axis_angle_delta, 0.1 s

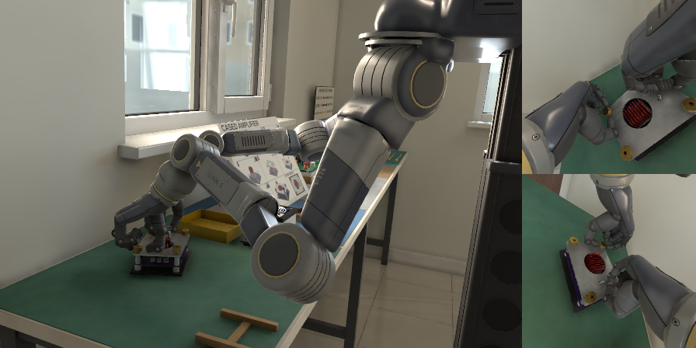R 555 126 37, 3 10 -99, 35 93 11, 0, tips 18 41 103, 21 50 105, 7 45 63, -10 43 56, -22 42 51. L 533 227 42, 0 0 -100, -97 -25 0, 13, tips 17 -27 106, 18 -67 108, 6 -44 74, -10 -41 66, -21 -39 59. Base. Camera 6 882 386, 38 -90 -21, -92 -40 5

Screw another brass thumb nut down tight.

right position: -0.2 -0.2 -1.6; rotation: -0.93 0.30 0.19 1.2; thumb: 0.1 0.5 0.0; index: 0.0 -0.5 -0.1; middle: 0.0 0.0 0.0; ring: 0.0 0.0 0.1; little: 0.0 0.0 0.1
left position: 0.1 0.0 -0.1; rotation: -0.01 0.01 1.00 7.8; gripper: 1.3; thumb: 0.0 0.1 0.0; index: 0.0 -0.1 0.0; middle: 0.0 0.0 0.0; ring: 0.0 0.0 0.0; little: 0.0 0.0 0.1
base: 0.0 0.0 0.0
